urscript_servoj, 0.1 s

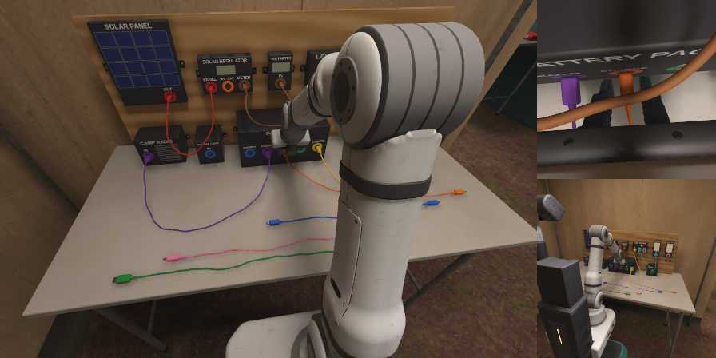R joints 1 14 114 1 23 -2, 617 -7 72, 49 0 -87, 0 -100 0, 28. Torso joints 274. Base. Head -8 44. Camera 5 138 550, 71 -10 -70, -14 -99 0
servoj([0.0153, 0.2403, 1.9913, 0.0227, 0.3962, -0.0393])
rq_move(191)
set_torso([0.274])
set_base([0.000, 0.000, 0.0000])
set_head([-0.1413, 0.7688])

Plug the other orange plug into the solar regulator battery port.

servoj([0.0185, 0.1595, 2.0435, 0.0251, 0.4253, -0.0438])
